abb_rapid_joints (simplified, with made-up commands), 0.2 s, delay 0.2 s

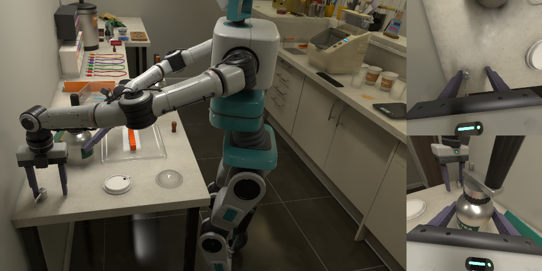R joints 62 5 -88 62 -105 14 -10, 598 193 874, 42 78 -45, 88 -48 0, 99. L joints 75 38 -88 44 -93 77 -63, 592 406 821, 0 0 -100, -93 -36 0, 71. Torso joints 388. Base. Camera 73 1150 1521, 6 -86 -50, -99 -11 7
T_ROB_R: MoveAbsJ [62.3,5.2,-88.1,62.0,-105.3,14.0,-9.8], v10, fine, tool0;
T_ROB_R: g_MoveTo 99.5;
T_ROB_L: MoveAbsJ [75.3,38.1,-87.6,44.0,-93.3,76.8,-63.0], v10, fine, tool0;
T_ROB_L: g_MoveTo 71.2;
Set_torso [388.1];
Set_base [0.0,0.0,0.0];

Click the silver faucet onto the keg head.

T_ROB_R: MoveAbsJ [62.2,5.1,-88.1,61.9,-105.5,13.9,-9.7], v10, fine, tool0;
T_ROB_R: g_MoveTo 89.5;
T_ROB_L: MoveAbsJ [75.3,37.9,-87.5,43.4,-93.0,77.1,-63.3], v20, fine, tool0;
T_ROB_L: g_MoveTo 1.6;
Set_base [-0.2,0.0,0.0];
